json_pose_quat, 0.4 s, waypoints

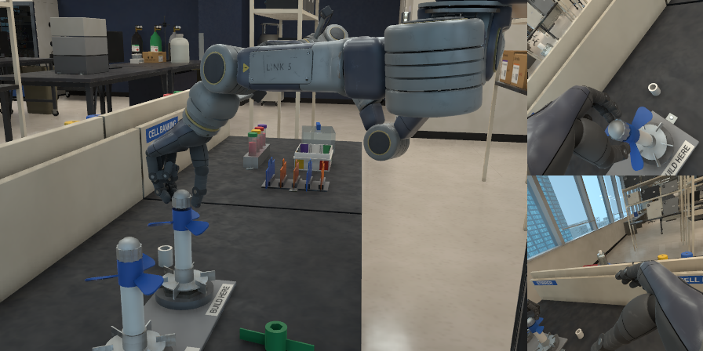R 535 -88 366, -2 85 -52, 94 19 27, 96, tips 15 -12 123, 21 106 124, 4 106 125, -13 107 122, -28 104 102. L 470 373 187, 0 0 -100, -99 15 0, 39, tips 15 -20 124, 23 -74 126, 6 -74 125, -10 -41 66, -21 -39 59. Base. Camera 15 1046 438, 40 -88 -26, -91 -42 1
{"right": {"position": [0.535, -0.088, 0.366], "rotation": [0.290, -0.499, -0.716, -0.392], "gripper": 0.096, "thumb": [0.015, -0.012, 0.123], "index": [0.021, 0.106, 0.124], "middle": [0.004, 0.106, 0.125], "ring": [-0.013, 0.107, 0.122], "little": [-0.028, 0.104, 0.102]}, "left": {"position": [0.470, 0.373, 0.187], "rotation": [0.000, 0.652, -0.758, -0.003], "gripper": 0.039, "thumb": [0.015, -0.020, 0.124], "index": [0.023, -0.074, 0.126], "middle": [0.006, -0.074, 0.125], "ring": [-0.010, -0.041, 0.066], "little": [-0.021, -0.039, 0.059]}, "base": [0.000, 0.000, 0.000]}

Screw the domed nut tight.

{"right": {"position": [0.535, -0.088, 0.365], "rotation": [0.291, -0.498, -0.716, -0.393]}, "left": {"position": [0.471, 0.373, 0.187], "rotation": [0.003, 0.861, -0.508, -0.002]}}
